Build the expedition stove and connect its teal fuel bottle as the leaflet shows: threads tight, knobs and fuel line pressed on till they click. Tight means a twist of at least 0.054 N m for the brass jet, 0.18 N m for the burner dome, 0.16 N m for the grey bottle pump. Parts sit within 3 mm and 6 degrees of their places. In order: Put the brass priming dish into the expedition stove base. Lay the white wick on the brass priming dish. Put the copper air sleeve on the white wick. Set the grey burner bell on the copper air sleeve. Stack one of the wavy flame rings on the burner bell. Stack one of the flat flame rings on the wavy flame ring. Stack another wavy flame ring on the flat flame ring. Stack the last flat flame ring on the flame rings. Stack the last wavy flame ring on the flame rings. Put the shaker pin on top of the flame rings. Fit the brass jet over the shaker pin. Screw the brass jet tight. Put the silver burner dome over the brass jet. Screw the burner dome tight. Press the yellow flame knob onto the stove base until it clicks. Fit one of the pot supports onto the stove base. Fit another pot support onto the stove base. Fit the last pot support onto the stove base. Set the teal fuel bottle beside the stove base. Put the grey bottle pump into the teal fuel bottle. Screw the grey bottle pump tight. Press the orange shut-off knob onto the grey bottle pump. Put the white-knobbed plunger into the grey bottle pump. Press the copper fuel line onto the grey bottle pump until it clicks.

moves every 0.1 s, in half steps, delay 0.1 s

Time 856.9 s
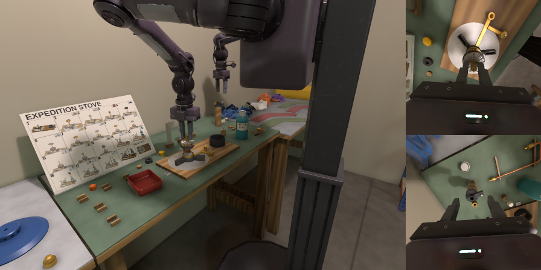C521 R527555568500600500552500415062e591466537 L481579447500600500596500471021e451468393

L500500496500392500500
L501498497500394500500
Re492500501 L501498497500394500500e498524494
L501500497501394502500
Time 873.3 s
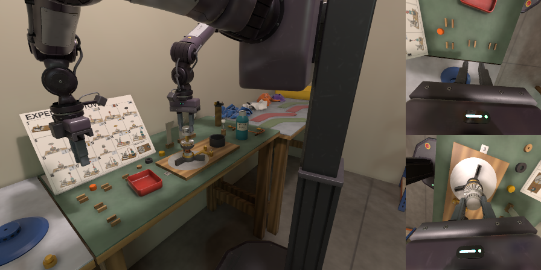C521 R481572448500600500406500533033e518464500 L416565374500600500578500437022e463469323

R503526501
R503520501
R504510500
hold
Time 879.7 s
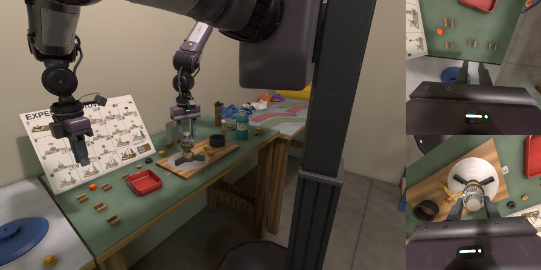C521 R481578447500600500412500453046e515457491 L416565374500600500578500437022e463469323

R503500501500500500460
R503500501500500500460
R503500501500500500460
hold
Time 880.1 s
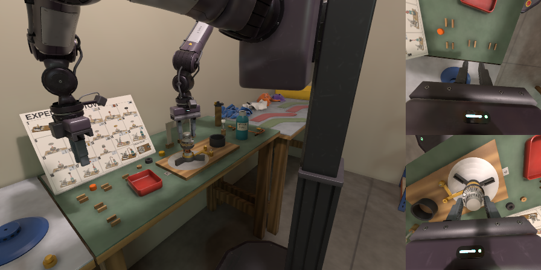C521 R481578447500600500413500452046e515458492 L416565374500600500578500437022e463469323

R504498500500502500465
hold
R504498500500508500500
R504498500500546500500
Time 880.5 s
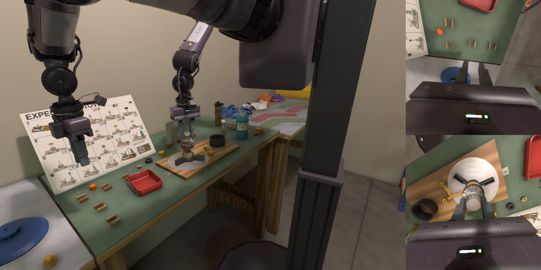C521 R481578447500600500412500452032e515458492 L416565374500600500578500437022e463469323

R504498500500586500500
R504498500500604500500
R504498500500606500500
R504498500500606500500
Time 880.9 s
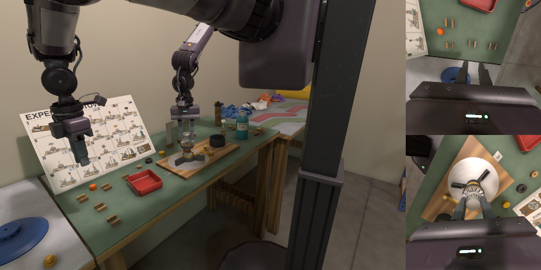C521 R481578447500600500400500506032e516463496 L416565374500600500578500437022e463469323

R504498500500608500500
R504498500498608501500
R504498500498606501500
R504498500500606500500e503530507
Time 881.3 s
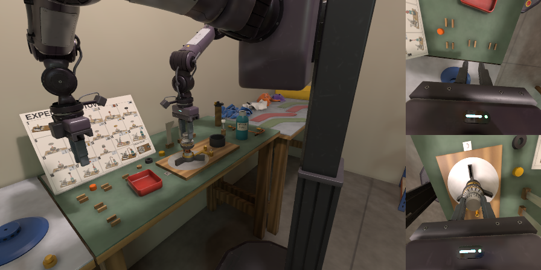C521 R481578447500600500437500578032e517472501 L416565374500600500578500437022e463469323

R504498500500608500500
R504498500500608500500
R504498500500608500500
R504498500498606501500e504524505
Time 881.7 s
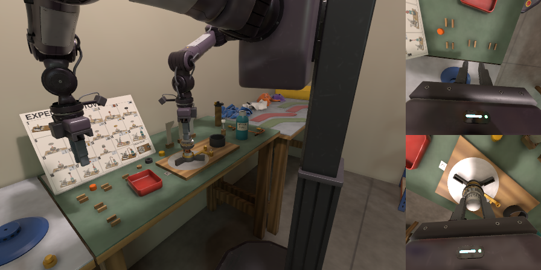C521 R481578447500600500515500599032e518479503 L416565374500600500578500437022e463469323

R504498500498606501500e500506500
R504498500498606501500e500504500
R504498500498608501500e496498495
R504498500498608501500e500502500
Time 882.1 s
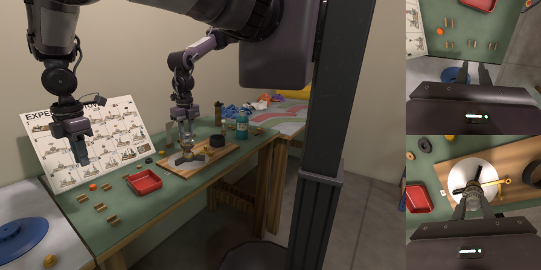C521 R481578447500600500583500556032e519482504 L416565374500600500578500437022e463469323

R504498500498608501500e500502500
R503498501500608500500e499504498
R503498501500606500500e499498498
R503498501500606500500e499500498
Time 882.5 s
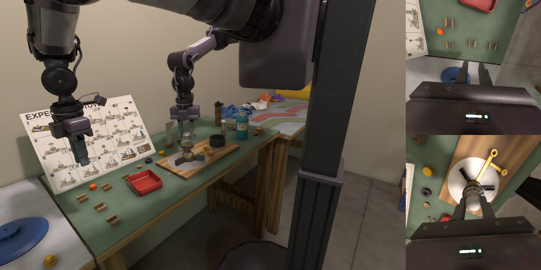C521 R481578447500600500597500476032e519482504 L416565374500600500578500437022e463469323

R503498501500608500500e496494495
R503498501500608500500e496494495
R503498501500608500500e499502498
R503498501500608500500
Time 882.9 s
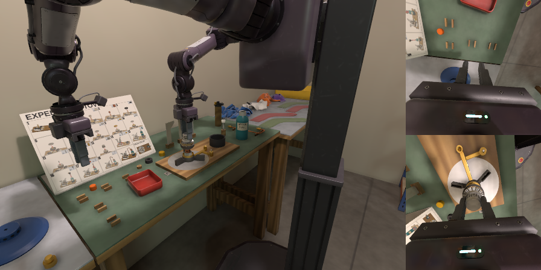C521 R481578447500600500548500413032e519481504 L416565374500600500578500437022e463469323

R503498501500600500514e503520501
R503498501500560500500
R503498501500520500500
hold
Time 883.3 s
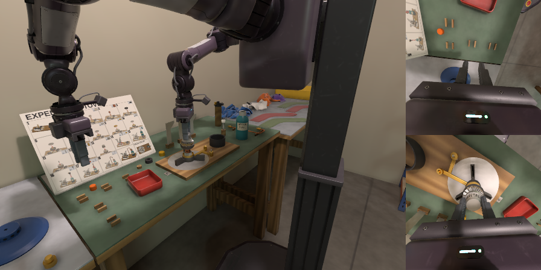C521 R481578447500600500483500401032e520485505 L416565374500600500578500437022e463469323

hold
hold
hold
hold
R504498500500454500500
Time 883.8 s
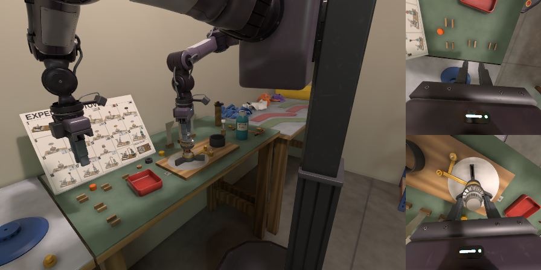C521 R481578447500600500482500402046e520485505 L416565374500600500578500437022e463469323

R504498500500408500500
R502498499501394502500e492468490
R502498499501392502500
R504498500500392500500
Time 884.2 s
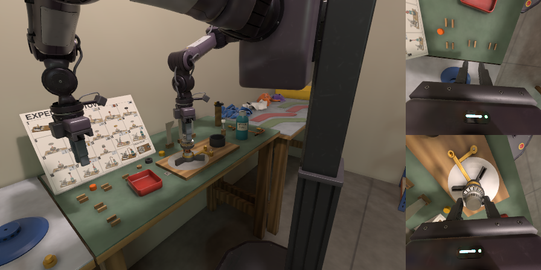C521 R481578447500600500546500411046e519480504 L416565374500600500578500437022e463469323

R504500500500394500500e492466486
R503500501500394500500
R503498501500394500500
R503498501500394500500
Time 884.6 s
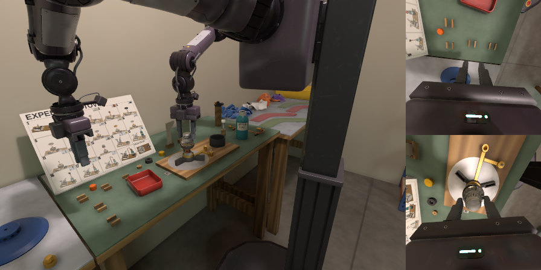C521 R481578447500600500596500474046e517473501 L416565374500600500578500437022e463470323

R504498500500392500500e491466478
R504498500500392500500
R503498501500394500500
R502498499500392500500e494468472
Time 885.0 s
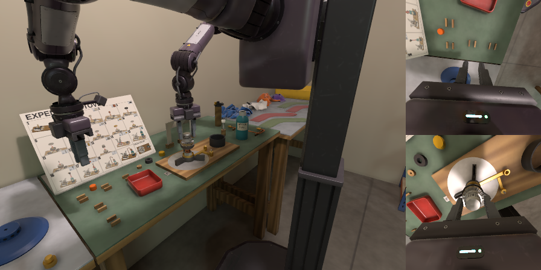C521 R481578447500600500585499553046e516465497 L416565374500600500578500437022e463469323

R503498501498392501500
R503498501498394501500
R503498501501392502500e497482482
R504500500501392502500e498500494
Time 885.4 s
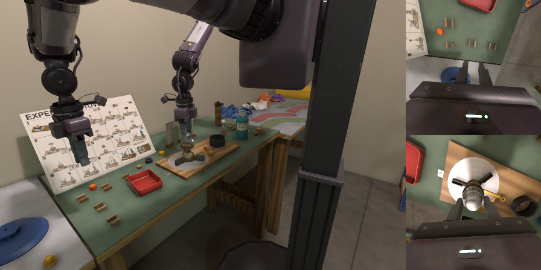C521 R481578447500600500517500598046e515458492 L416565374500600500578500437022e463469323

R504500500500394500500e499508503
R503498501500394500500e499502496
R501498502500394500500e499500496
R502498499500392500500e499500498
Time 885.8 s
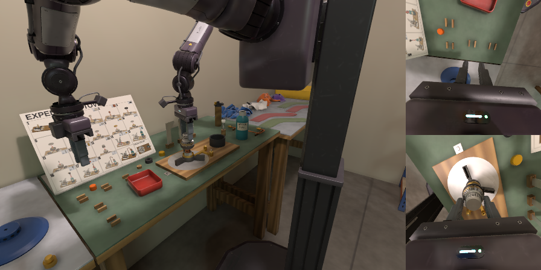C521 R481578448500600500439500579046e515458491 L416565374500600500578500437022e463469323

R504498499500392500500e499500496
R504498500500392500500e499500498
R503500501500392500500e499506503
R503500501500394500500e499508503
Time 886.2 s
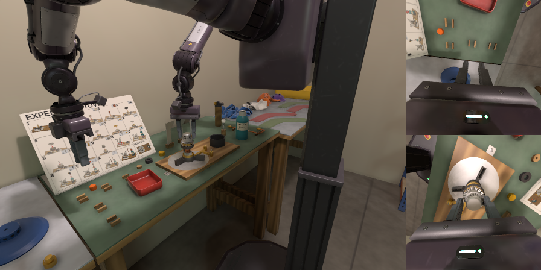C521 R481578447500600500400500508046e515457491 L416565374500600500578500437022e463469323

R503498501500402500500e498500494
R503498501500438500500
hold
hold
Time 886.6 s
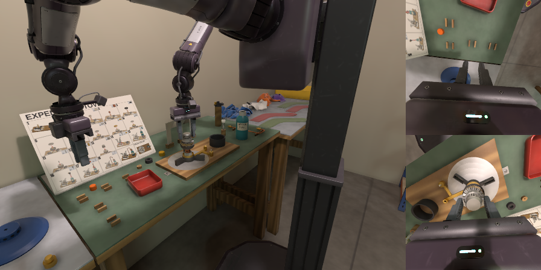C521 R481578447500600500412500452046e515457491 L416565374500600500578500437022e463469323

R503498501500500500460
R503498501500500500460
R503500501500500500460
hold
R504498500500500500460
hold
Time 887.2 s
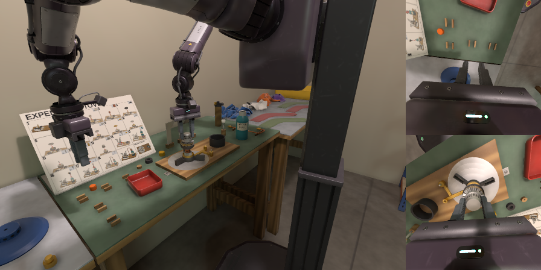C521 R481578447500600500412500452033e515457491 L416565374500600500578500437022e463469323

R504498500500508500500
R504498500500546500500
R504498500500588500500
R504498500500604500500
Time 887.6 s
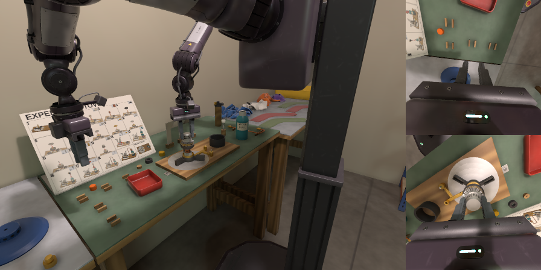C521 R481578447500600500406500466033e515458492 L416565374500600500578500437022e463469323

R504498500500608500500
R504498500500608500500
R503498501500608500500
R503498501500606500500
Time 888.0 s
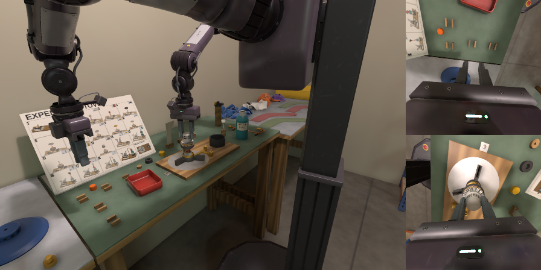C521 R481578447500600500411500546033e516467498 L416565374500600500578500437022e463469323

R503498501500606500500
R503498501500608500500
R503498501500608500500
R503498501501608502500
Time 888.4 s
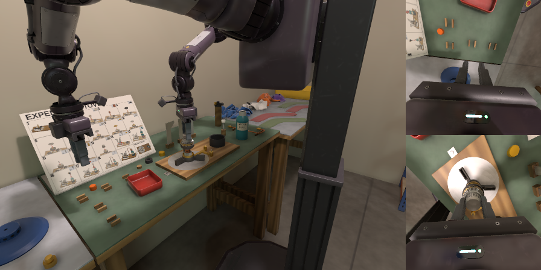C521 R481578447500600500473500596033e517475502 L416565374500600500578500437022e463469323

R503498501500606500500e505528507
R503498501500606500500
R503498501500608500500e499510498
R503498501500608500500e499502498
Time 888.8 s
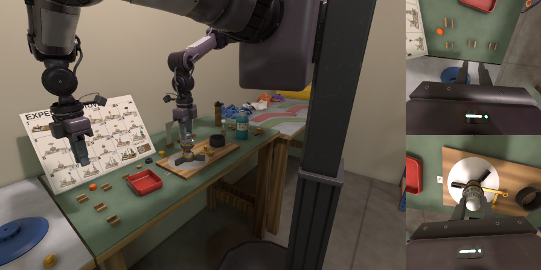C521 R481578447500600500553500585033e519482504 L416565374500600500578500437022e463470322

R503498501500608500500e499496498
R503498501500608500500e499504498
R503498501500606500500e496496495
R503498501500606500500
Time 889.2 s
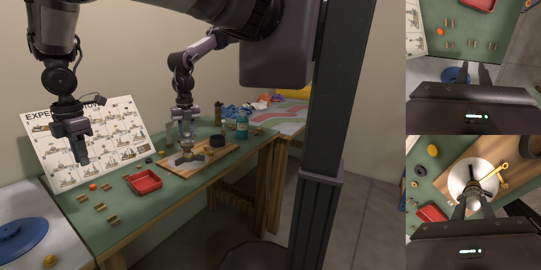C521 R481579447500600500598500517033e519482504 L416565374500600500578500437022e463469323

R503498501500608500500e499500498
R503498501500608500500e499500498
R503498501500608500500e495498493
R503498501500608500500e499502498
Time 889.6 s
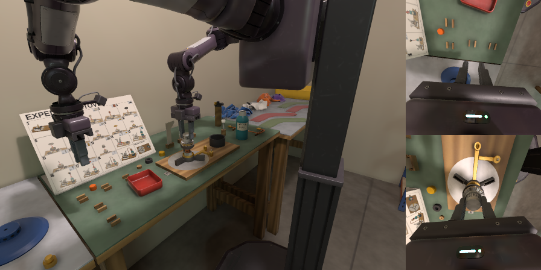C521 R481579447500600500580500439033e519482504 L416565374500600500578500437022e463469323

R503498501500606500500e496494495
R503498501500606500500
R503498501500600500513e503518501
R503498501500562500500
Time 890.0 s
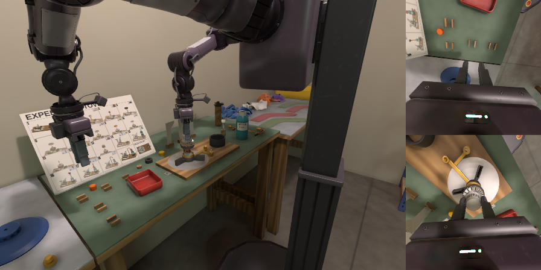C521 R481579447500600500509500400033e519483504 L416565374500600500578500437022e463470323

R503498501500520500500
hold
R504498500500500500500
hold
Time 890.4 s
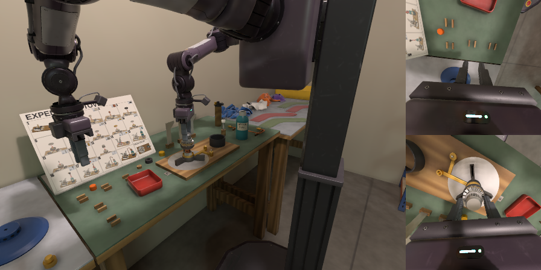C521 R481579448500600500481500402046e519484505 L416565374500600500578500437022e463469323

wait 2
R502498499500454500500
R502498499500408500500
R504500500500394500500e492468490
R504500500500392500500
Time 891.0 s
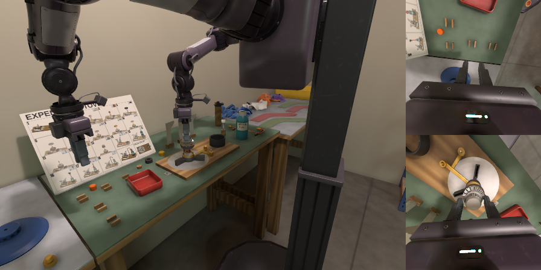C521 R481578447500600500516500401046e519482504 L416565374500600500578500437022e463469323

R504498499500392500500
R503498501500392500500e492464484
R503498501500394500500
R503498501500392500500
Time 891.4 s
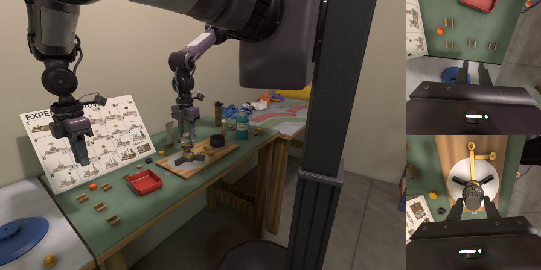C521 R481579447500600500584500446046e517474502 L416565374500600500578500437022e463469323

R503498501500392500500e494466483
R504498500500394500500
R503498501500394500500
R503500501498392501500e495466474
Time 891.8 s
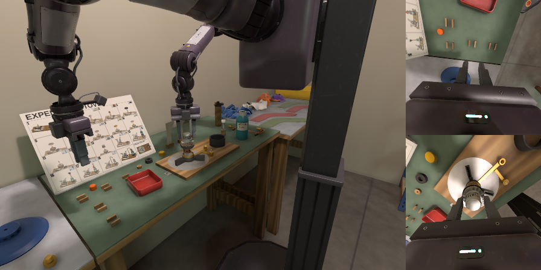C521 R481578447500600500597500525046e516467498 L416565374500600500578500437022e463469323

R503498501498394501500
R504498500501394502500
R504498500501392502500
R502498499500392500500e498490488
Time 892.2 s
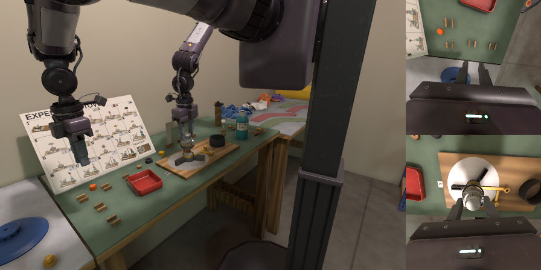C521 R481579447500600500547500588046e515459493 L416565374500600500578500437022e463469323

R502498499500394500500e498506501
R503500501500394500500e499508503
R503500501500394500500e499506503
R503498501500392500500e499500496
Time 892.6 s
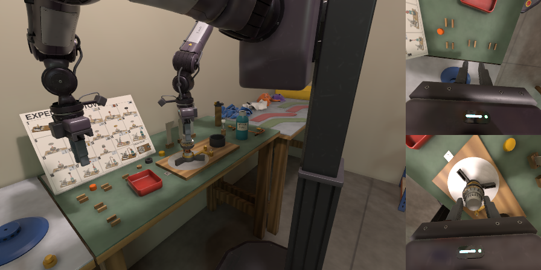C521 R481579447500600500466500594046e515458491 L416565374500600500578500437022e463469323

R503498501500392500500e499498496
R504498499500392500500e499500496
R504498499500394500500e499500496
R503500501500394500500e498506501
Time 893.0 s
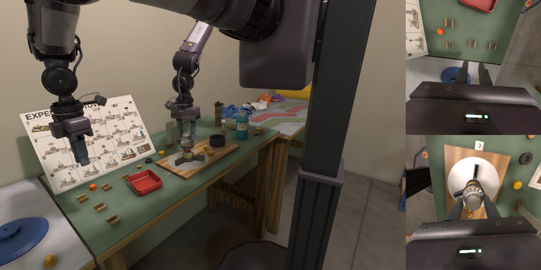C521 R481578447500600500408500538046e515457491 L416565374500600500578500437022e463469323

R503500501500392500500e500508504
R503498501500400500500
R503498501500438500500
hold
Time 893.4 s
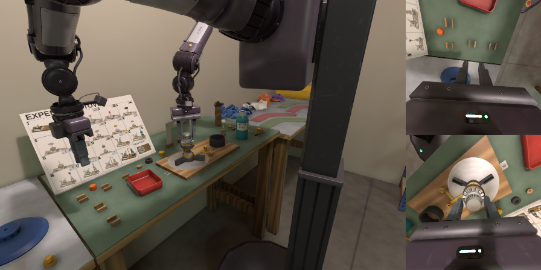C521 R481579447500600500408500460046e515457490 L416565374500600500578500437022e463469323

hold
R503498501500500500460
R503498501500500500460
R503498501500500500460
hold
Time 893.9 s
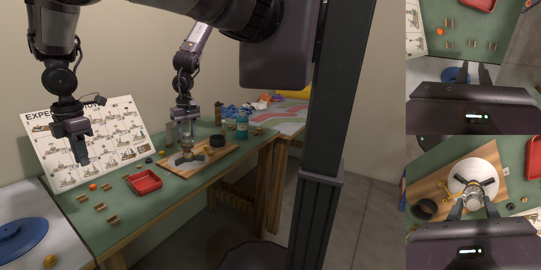C521 R481578447500600500413500452046e515456490 L416565374500600500578500437022e463469323

hold
R503500501500502500465
R504500500500508500500
R504500500500546500500
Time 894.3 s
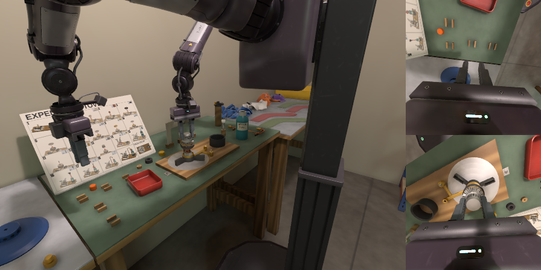C521 R481578447500600500412500452033e515456490 L416565374500600500578500437022e463469323

R503500501500588500500
R503500501500604500500
R503500501500606500500
R503500501500608500500
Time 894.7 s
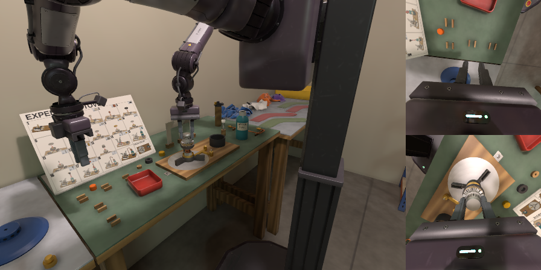C521 R481578447500600500400500505033e515462494 L416565374500600500578500437022e463469323

R504500500500608500500
R504500500501608502500
R504500500501606502500
R504500500500606500500
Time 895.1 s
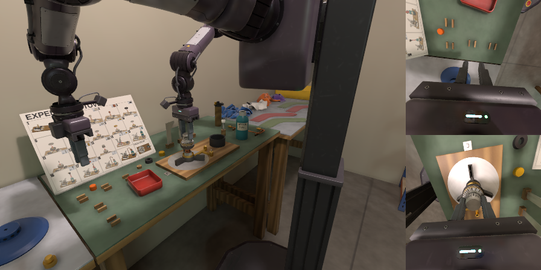C521 R481579447500600500437500578033e517470500 L416565374500600500578500437022e463469323

R504500500500608500500
R504500500500608500500
R504498500500608500500e505526507
R504498500500606500500
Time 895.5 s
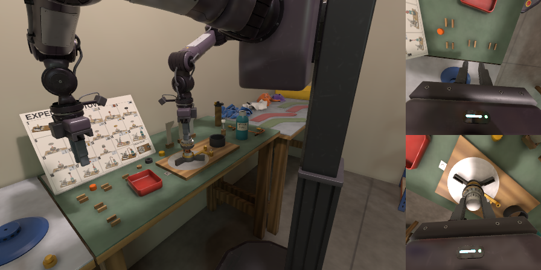C521 R481579447500600500515500599033e518478503 L416565374500600500578500437022e463469323

R504498500500606500500e500516500
R504498500500608500500e500506500
R504498500500608500500e499502498
R504498500500608500500e499502498
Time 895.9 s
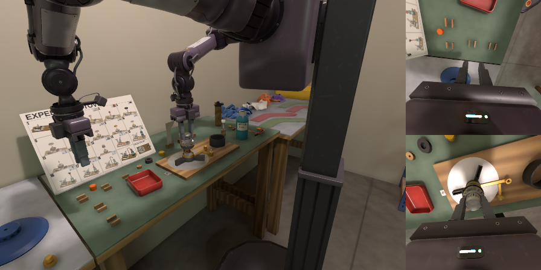C521 R481579447500600500583500556033e519482504 L416565374500600500578500437022e463470322

R504498500500608500500e499500498
R503498501500606500500e499504498
R503498501500606500500e496498495
R503498501500608500500e496498495
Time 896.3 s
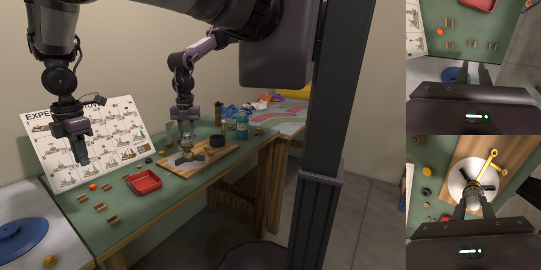C521 R481579447500600500597500477033e519482504 L416565374500600500578500437022e463469323

R503498501500608500500e499504498
R502498499500610500500e499504496
R503500501500610500500e499502498
R503500501500608500500e500500500
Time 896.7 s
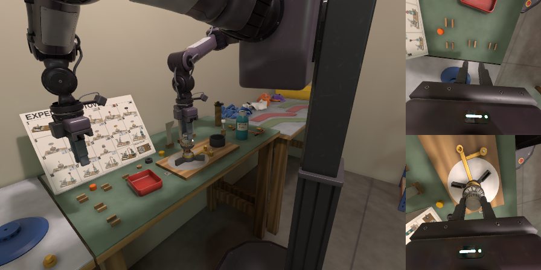C521 R481579447500600500549500413032e519482504 L416565374500600500578500437022e463469323

R503500501500602500500
R503500501500566500500
hold
hold
